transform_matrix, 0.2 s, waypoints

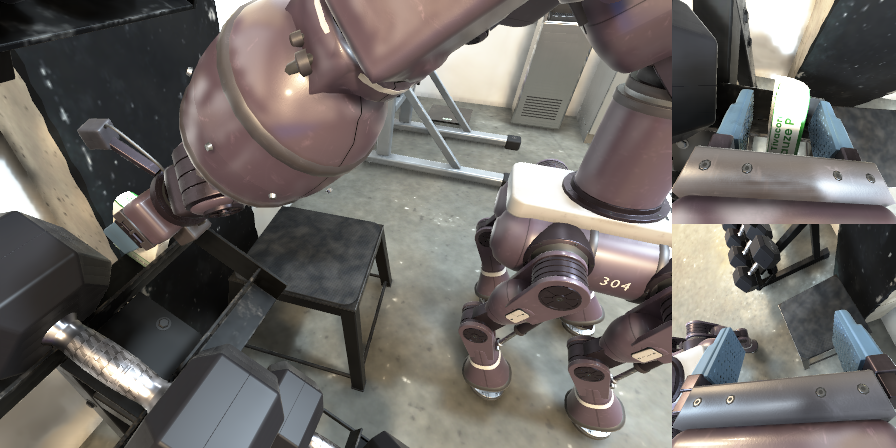R 617 -82 887, 8 82 -57, 97 -19 -13, 94. L 708 584 751, 81 1 -58, 1 -100 0, 60. Camera 334 827 1041, 30 -72 -62, -92 -38 0
right matrix: 0.216 0.973 0.078 0.617 0.546 -0.186 0.817 -0.082 0.810 -0.133 -0.572 0.887; gripper: 0.094
left matrix: 0.584 0.007 0.812 0.708 0.004 -1.000 0.005 0.584 0.812 0.000 -0.584 0.751; gripper: 0.060

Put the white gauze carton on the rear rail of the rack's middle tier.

right matrix: 0.215 0.973 0.079 0.617 0.546 -0.187 0.817 -0.082 0.810 -0.133 -0.571 0.888
left matrix: 0.583 0.006 0.812 0.690 0.002 -1.000 0.006 0.584 0.812 -0.002 -0.583 0.763
